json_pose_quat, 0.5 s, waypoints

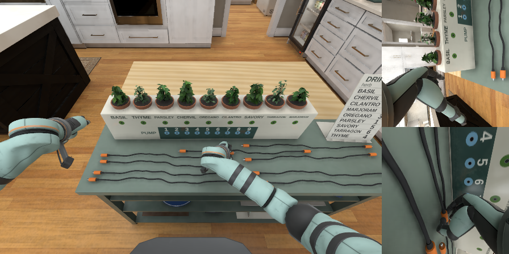R 497 -176 784, 2 -65 -76, 100 1 1, 3, tips 15 31 91, 14 56 91, 5 36 63. L 458 376 988, 28 58 -77, -90 44 0, 61, tips 13 11 103, 13 -89 104, 5 -36 63. Base. Head 0 45. Camera 114 1 1411, 65 0 -76, 0 -100 0
{"right": {"position": [0.497, -0.176, 0.784], "rotation": [0.249, 0.663, 0.665, -0.237], "gripper": 0.003, "thumb": [0.015, 0.031, 0.091], "index": [0.014, 0.056, 0.091], "middle": [0.005, 0.036, 0.063]}, "left": {"position": [0.458, 0.376, 0.988], "rotation": [0.289, -0.496, 0.798, 0.181], "gripper": 0.061, "thumb": [0.013, 0.011, 0.103], "index": [0.013, -0.089, 0.104], "middle": [0.005, -0.036, 0.063]}, "base": [0.000, 0.000, 0.000], "head": [0.000, 0.778]}

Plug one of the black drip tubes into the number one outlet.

{"right": {"position": [0.496, -0.176, 0.781], "rotation": [0.247, 0.661, 0.666, -0.241], "gripper": 0.000, "thumb": [0.016, 0.043, 0.083], "index": [0.016, 0.044, 0.085], "middle": [0.005, 0.036, 0.060]}, "left": {"position": [0.459, 0.375, 0.988], "rotation": [0.288, -0.497, 0.798, 0.182], "thumb": [0.013, 0.010, 0.103], "index": [0.014, -0.089, 0.104]}}
